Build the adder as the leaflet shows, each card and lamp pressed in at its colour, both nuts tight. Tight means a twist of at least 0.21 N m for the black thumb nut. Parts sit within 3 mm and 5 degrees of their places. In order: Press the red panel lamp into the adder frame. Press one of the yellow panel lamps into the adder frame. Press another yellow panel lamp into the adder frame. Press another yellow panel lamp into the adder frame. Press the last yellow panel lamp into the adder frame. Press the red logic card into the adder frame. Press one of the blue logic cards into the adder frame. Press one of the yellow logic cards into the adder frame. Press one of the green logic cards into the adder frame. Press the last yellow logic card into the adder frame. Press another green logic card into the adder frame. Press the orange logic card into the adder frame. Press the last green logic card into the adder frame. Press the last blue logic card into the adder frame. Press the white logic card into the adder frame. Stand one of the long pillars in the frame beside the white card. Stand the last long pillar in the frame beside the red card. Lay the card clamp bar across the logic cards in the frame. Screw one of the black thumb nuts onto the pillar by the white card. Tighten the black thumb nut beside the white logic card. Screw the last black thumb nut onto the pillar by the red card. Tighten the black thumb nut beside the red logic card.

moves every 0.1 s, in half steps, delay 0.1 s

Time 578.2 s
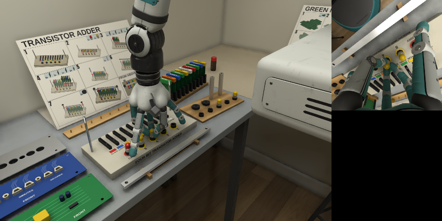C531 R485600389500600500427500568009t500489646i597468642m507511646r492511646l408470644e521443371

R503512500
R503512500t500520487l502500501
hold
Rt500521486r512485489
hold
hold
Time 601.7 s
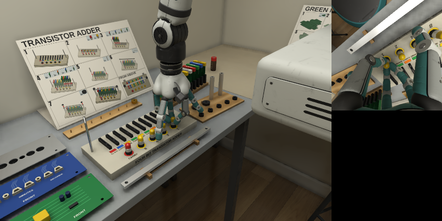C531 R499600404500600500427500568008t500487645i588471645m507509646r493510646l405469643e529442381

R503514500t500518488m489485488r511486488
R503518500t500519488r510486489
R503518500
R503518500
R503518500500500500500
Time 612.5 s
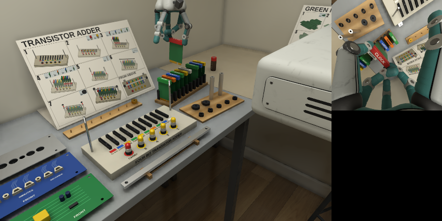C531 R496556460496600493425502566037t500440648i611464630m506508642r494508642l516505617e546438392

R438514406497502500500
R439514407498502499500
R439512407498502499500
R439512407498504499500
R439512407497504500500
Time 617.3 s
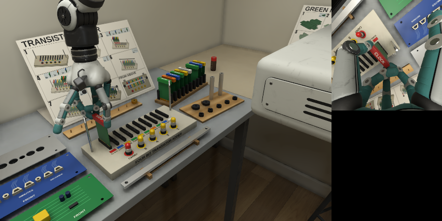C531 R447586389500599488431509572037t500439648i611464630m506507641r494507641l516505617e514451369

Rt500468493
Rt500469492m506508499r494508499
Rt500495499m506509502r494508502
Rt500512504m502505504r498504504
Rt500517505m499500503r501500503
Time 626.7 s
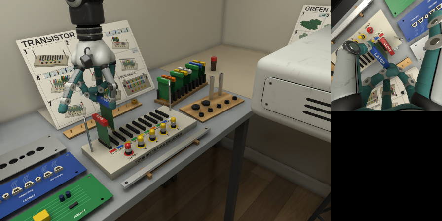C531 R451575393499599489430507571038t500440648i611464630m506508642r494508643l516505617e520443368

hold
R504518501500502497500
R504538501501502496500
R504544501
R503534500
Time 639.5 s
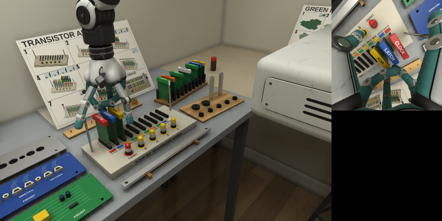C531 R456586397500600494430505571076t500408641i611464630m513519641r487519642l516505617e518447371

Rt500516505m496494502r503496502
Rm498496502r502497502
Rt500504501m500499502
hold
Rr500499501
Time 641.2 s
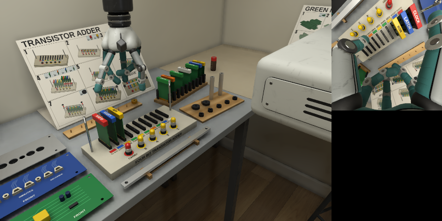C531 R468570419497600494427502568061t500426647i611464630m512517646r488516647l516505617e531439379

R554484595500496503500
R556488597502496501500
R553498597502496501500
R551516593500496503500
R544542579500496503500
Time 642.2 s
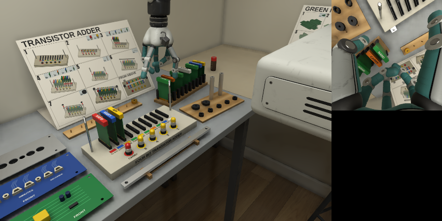C531 R488582456495600493424500564061t500426647i611464630m512517646r488516647l516505617e537452399

R501498498
hold
hold
hold
R500510500
R499522502
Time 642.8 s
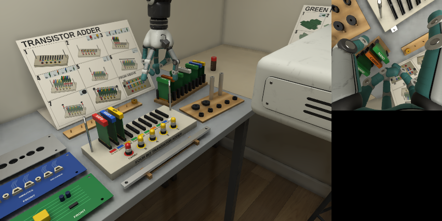C531 R488582456495600494424500565061t500426647i611464630m512517646r488516647l516505617e537452399

R500524503
R502518501
R503508500
R501502498
hold
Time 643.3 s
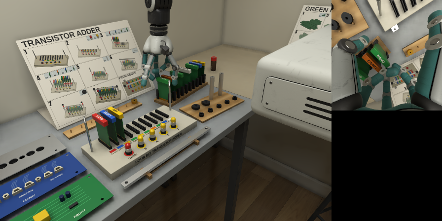C531 R488587456495600494424500565061t500426647i611464630m512517646r488516647l516505617e536455401

hold
Rt500515500m494492500r506492500
Rt500527500m489485491r512484490
Rm489484490r512484488
Rt500515499m488484487r512484487
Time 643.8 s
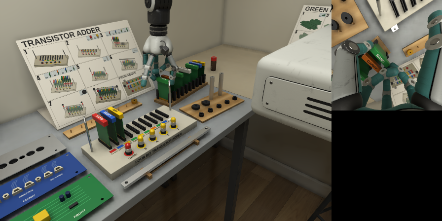C531 R488587456495600494424500565040t500440647i611464630m507510644r493510645l516505617e536455401

Rt500525497m489485487r511484487
Rm488485486r511485486
R503498500
hold
hold
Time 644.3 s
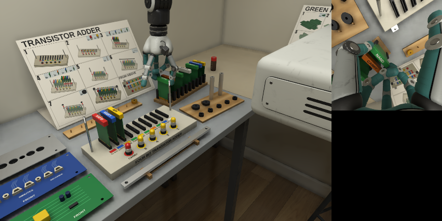C531 R488588456495600493424500565037t500440648i611464630m506508642r494508643l516505617e536455401

R504476498
R505452497
R504430495
R502426491
R490446477
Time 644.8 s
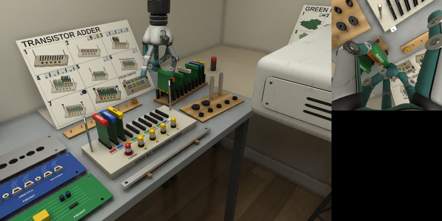C531 R488575455494600494424500565037t500440648i611464630m506508642r493508642l516505617e539447396

R480470455498502499500
R465486428497504497500
R453488408497504497500
R449490397497504497500
R449488397497506497500
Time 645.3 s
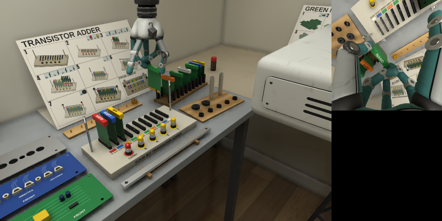C531 R479571439496600492425502567037t500440648i611464630m506508642r493508642l516505617e536442389

R451490398497506497500
R451488398497504497500
R451490398495504496500
R456492402495504496500
R465500423496504499500
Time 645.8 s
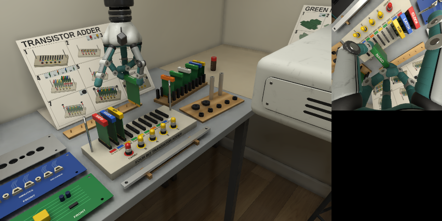C531 R464568409499599490429507570037t500440648i611464630m506508642r493508642l516505617e529438374

R477510445497504500500
R489524473
R496532489
R500522497
R503508500
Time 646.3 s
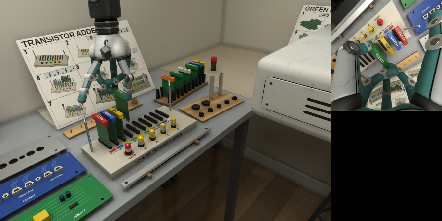C531 R460574401499599489430508571037t500440648i611464630m506508642r493508642l516505617e524441372

hold
hold
hold
R504518501498500499500
R504538501496500499500
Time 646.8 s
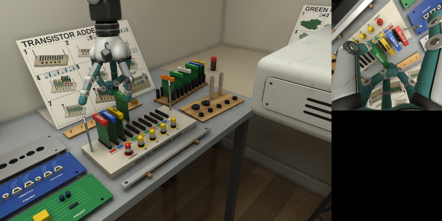C531 R460576401499599488430508571037t500440648i611464630m506508642r493508642l516505617e524442373

R504544501
R503536500
R503528500
R503522500
R503522500
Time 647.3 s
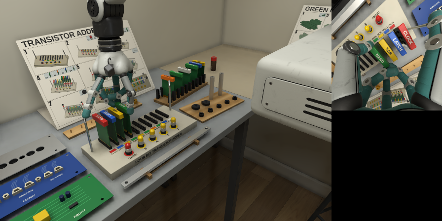C531 R460584402500599487430509571037t500440648i611464630m506507642r494507642l516505617e520447375

R504528498
R504526498i501501499
R504516498i502502499
R504508498i503503498
R505502497i505504497
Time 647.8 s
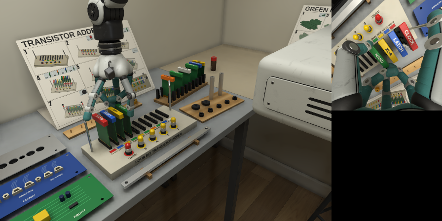C531 R460586402500599486430510570036t500439648i611463630m505506641r494506641l516505617e519449376

R505502497i506505497
hold
R504502498
hold
Rt500501500i497500501m500501498r500500498
Rt500475497i497499501m506508500r494508500
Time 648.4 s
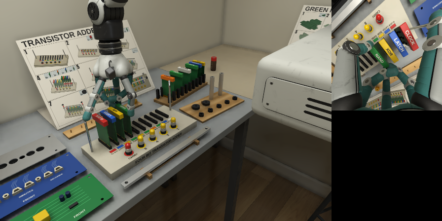C531 R460586402500599487429509570037t500439648i612464630m505507641r493507641l516505617e520448376

Rt500468493i497498501
Rt500468492i495500503m506508500r495508500
Rt500494499i498501501m506508501r494509501
Rt500510504i501501499m503505502r497505502
R503498500500500500500t500517505i504500497m501501504r499502504
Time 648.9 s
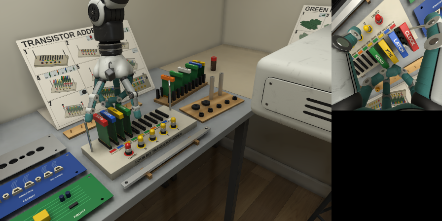C531 R460587401500599487430509571073t500410643i607464632m513517641r486517641l516505617e520448376

Rt500513503m498497503r503497503
Rm499498503r502498503
Ri506500496
Ri507500495
Ri507501495
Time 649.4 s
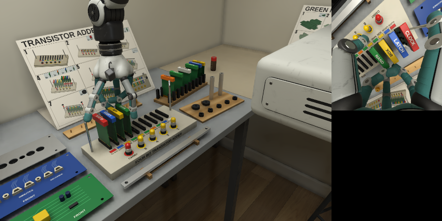C531 R460587401500599487430509571062t500425647i613463628m512517645r487517646l516505617e519448376

Ri505501496
R502494501i502502499
R502472501i500502501
R505446504i497503503
R515422517i495502504
R527414537500500500500i496500502m500500501r501500500
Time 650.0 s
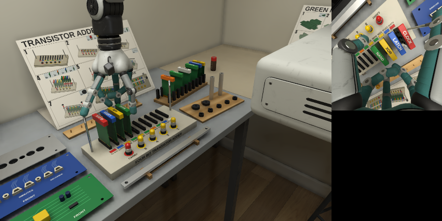C531 R460581402500599487430509571062t500425647i615465628m512517645r487517646l516505617e522445375

R542432560502498501500t500501500i499498500
R554458580
R561474590502498501500r500499501
R561478593502498501500
R559482592502496501500
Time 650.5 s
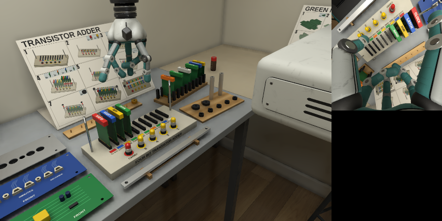C531 R473566421498599488429507570061t500426647i611464629m513517646r488517646l516505617e535437380

R559482592m499499500
R562488592504498501500r501500500
R562494592504498501500
R562502592502498501500
R561506593502498501500
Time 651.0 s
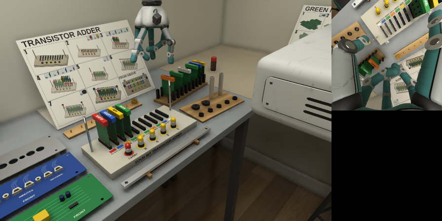C531 R489563445498599490427505568060t500426647i611464629m512516646r488516647l516505617e542439390

R561508593503498503500
R561510593504496501500
R561510593504496501500
R559510592503498503500
R561508590503498503500
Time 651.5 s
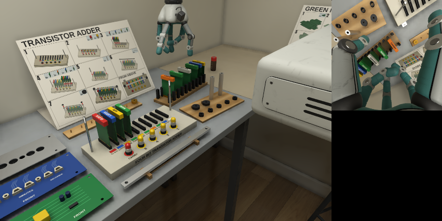C531 R505566470496600491425503566060t500426647i611464629m512516646r488516647l516505617e549447403

R561510590
R561512590503498503500
R558520588
R547542572503498500500
R534564551503498500500
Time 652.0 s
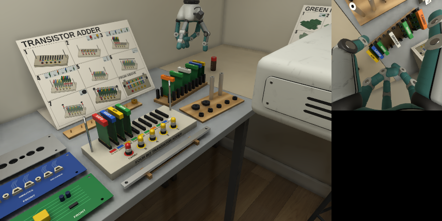C531 R521570494494600492424501565060t500426647i611464629m512516646r488516647l516505617e555462415

R518562525
R507544508
R500520497
hold
R500498497
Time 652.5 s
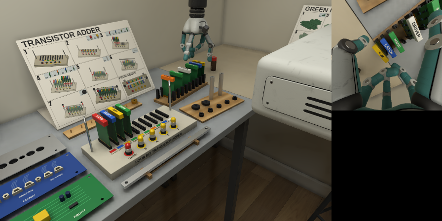C531 R524582499495600493423500564060t500426647i611464629m512516646r488516647l516505617e556470419

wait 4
R500498497
hold
hold
hold
R503510497
R504522498
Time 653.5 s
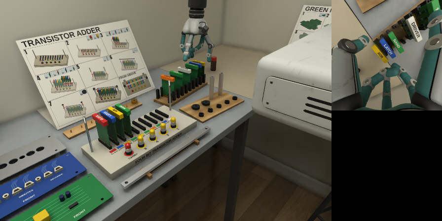C531 R524583499495600494423500564060t500426647i611464629m512516646r488516647l516505617e555471419

R503524500500502500500
R502518501
R501510498
hold
hold
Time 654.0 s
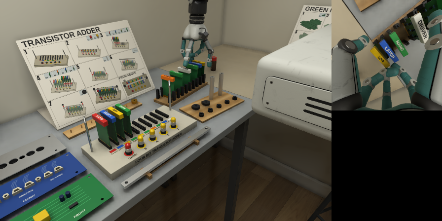C531 R524588500495600493424500565060t500426647i611464629m512516646r488516647l516505617e555474420

Rt500515500m494492500r506492500
Rt500527500m489485490r511484489
Rm488484488r512483488
Rt500516499m488484487r512484487
Rt500526496m489485486r511485486
Rt500527496m488485486r511485486
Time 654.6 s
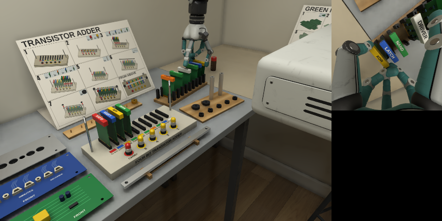C531 R524588500495600493424500565038t500439648i611464629m506508643r494508643l516505617e555474420

hold
hold
Rt500527496
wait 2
R503476497
R504450495
R504422495
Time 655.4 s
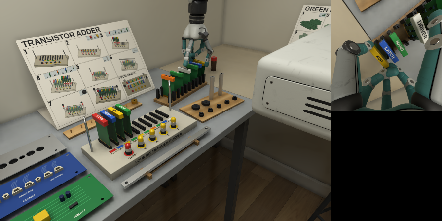C531 R524585499495600493424500565037t500440648i611464629m506508642r494508643l516505617e556470419

R504406495
R501398496
R498402490
R482430468
R465458441498502499500
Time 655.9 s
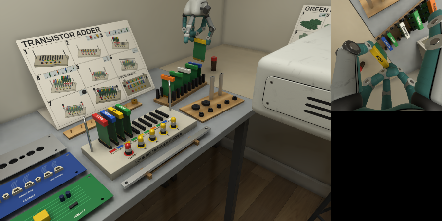C531 R524561498494600494424500565037t500440648i611464629m506508642r494508642l516505617e557456412

R449476417
R442480407498502499500
R440484402498502499500
R442484404497502497500
R442484404497502497500
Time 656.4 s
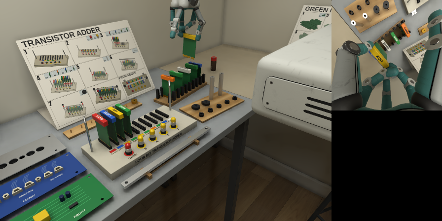C531 R511556478495600493425501566037t500440648i611464629m506508642r494508642l516505617e552444401

R442484404498504499500
R442484404497504500500
R443484405
R443484405497502497500
R442486404
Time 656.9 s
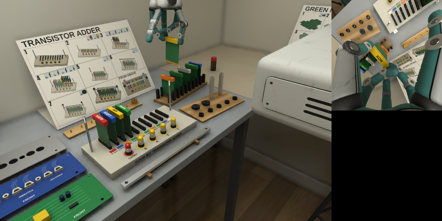C531 R493552450497600492427503568037t500440648i611464629m506508642r494508642l516505617e546433385

R442502407498502499500
R445520409497502500500
R448536409496502499500
R448544412497502500500
R450546413498502499500
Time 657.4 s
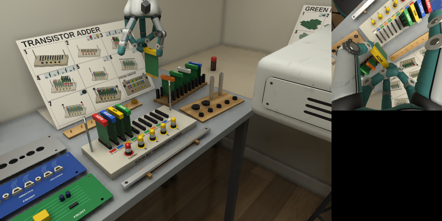C531 R477557426499599490429506570037t500440648i611464629m506508642r494508642l516505617e538433377

R450546416498502499500
R455548422497502500500
R464550437
R481548464499502502500
R494538488
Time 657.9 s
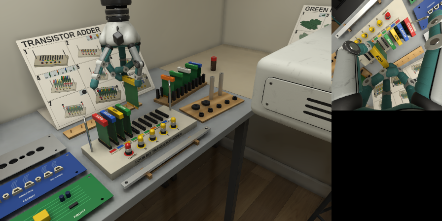C531 R465570406499599489430507571037t500440648i611464629m506508642r494508642l516505617e528439373

R503522497
hold
R503498500
hold
hold
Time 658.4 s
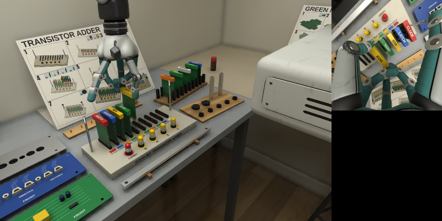C531 R464574405499599489430507571037t500440648i611464629m506508642r494508642l516505617e526440374

hold
hold
hold
R506498502
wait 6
R501518498503498497500
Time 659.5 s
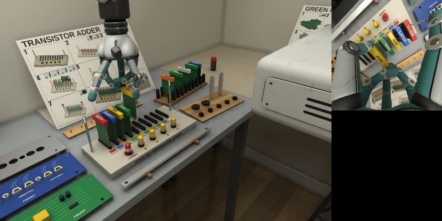C531 R465574406499599489430507571037t500440648i611464629m506508642r494508642l516505617e527440374

R500538497502498494500
R500544497
R502536501
R504528501
R504522501
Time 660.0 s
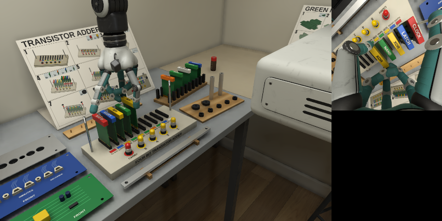C531 R464584406502599490430509571037t500440648i611464629m506508642r494508642l516505617e522446376

R503522500
R504526498
R504524498
R504516498
R504508498
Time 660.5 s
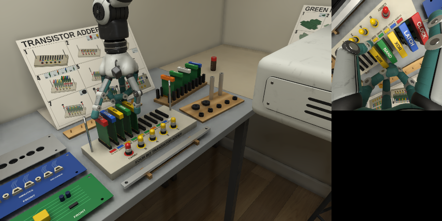C531 R464586406502599489430509571036t500439647i611464629m506506641r494506641l516505617e520448377

R507502498
R507500498
hold
R504502498
R504502498
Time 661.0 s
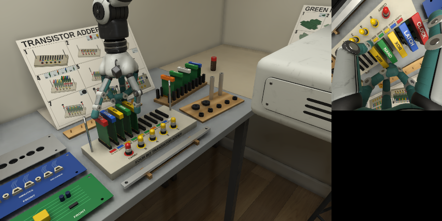C531 R464586406502599489430509571036t500439647i611464629m506507641r494507641l516505617e521448377

Rt500504500m500500498r500500498
Rt500477497m506508500r494508500
Rt500472495
Rt500470493m506508499r494508499
Rt500494499m507509502r493509502
Rt500509503m503505504r497505504
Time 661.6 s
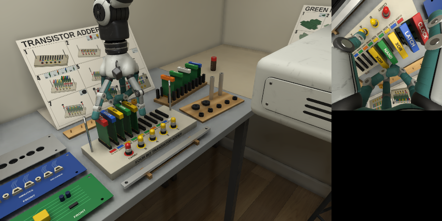C531 R464587405502599490430509571065t500414643i611464629m511514641r489514641l516505617e521448377

Rt500515504m499500503r501500503
Rt500511502m497497502r503497502
Rt500506501m498498503r502498503
hold
hold
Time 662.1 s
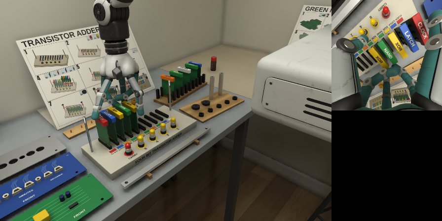C531 R464587405502599490430508571061t500426646i611464629m512517645r487517646l516505617e521447377

hold
hold
R503472500r501500500
R503444500
R504428501
R511430506500498500500
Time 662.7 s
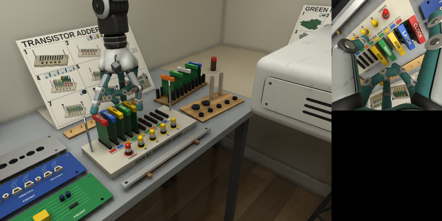C531 R464579405501599490430508571061t500426647i611464629m512517647r488517647l516505617e525442375

R524454522
R542480537502498501500
R561496558500498503500
R572496576502496504500
R574498586
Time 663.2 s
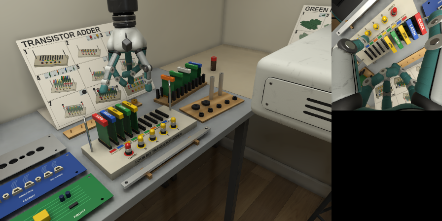C531 R474571415500600490428507569061t500426647i611464629m512517647r488517647l516505617e533437378

R571498591503496503500
R564500593503496503500
R558498596502496504500
R552498601
R545498606503496503500
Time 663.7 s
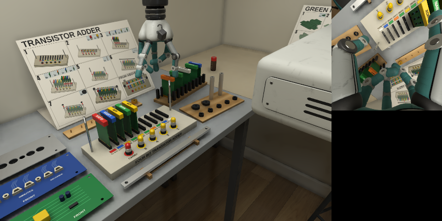C531 R491571440497600492426503567061t500426647i611464629m512517647r488517647l516505617e541439390

R537500607503496503500
R531504605502496504500
R522524593
R516544575503498503500
R509550543
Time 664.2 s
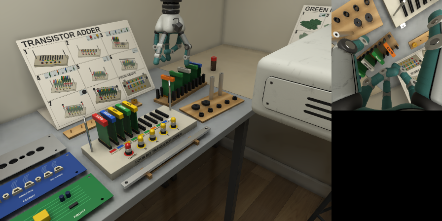C531 R500575467495600492424501565061t500426647i611464629m512517647r488517647l516505617e544451403

R503540518
R502522501
hold
hold
hold
